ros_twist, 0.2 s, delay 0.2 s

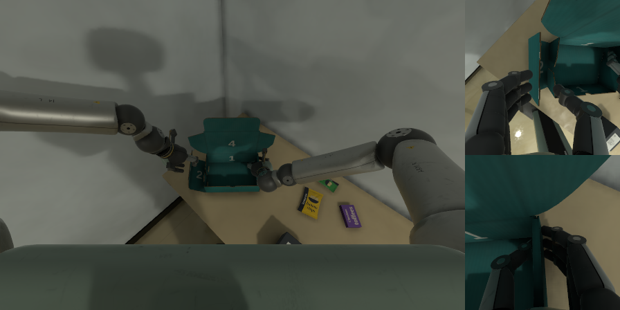R 550 -123 42, 72 1 -69, 1 -100 -1, 4, tips 0 -15 145, 23 5 147, 0 6 146, -23 6 146. L 474 180 161, 20 -22 -96, -3 -98 21, 34, tips 0 27 145, 23 -25 147, 0 -25 146, -23 -26 147. Base. Head 0 57. Camera 124 -1 773, 54 0 -84, 0 -100 0

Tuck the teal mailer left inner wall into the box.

right_twist: {linear: {x: 0.000, y: 0.000, z: 0.000}, angular: {x: 0.00, y: 0.00, z: 0.00}}
right_gripper: {position: 0.000}
right_thumb: {thumb_x: 0.000, thumb_y: 0.000, thumb_z: 0.000}
right_index: {index_x: 0.000, index_y: 0.000, index_z: 0.000}
right_middle: {middle_x: 0.000, middle_y: 0.000, middle_z: 0.000}
right_ring: {ring_x: 0.000, ring_y: 0.000, ring_z: 0.000}
left_twist: {linear: {x: -0.002, y: 0.007, z: -0.002}, angular: {x: 0.00, y: 0.00, z: 0.00}}
left_gripper: {position: 0.036}
left_thumb: {thumb_x: 0.000, thumb_y: 0.000, thumb_z: 0.000}
left_index: {index_x: 0.000, index_y: 0.000, index_z: 0.000}
left_middle: {middle_x: 0.000, middle_y: 0.000, middle_z: 0.000}
left_ring: {ring_x: 0.000, ring_y: 0.000, ring_z: 0.000}
cmd_vel: {linear: {x: 0.000, y: 0.000}, angular: {z: 0.00}}
head: {pan: 0.00, tilt: 0.00}
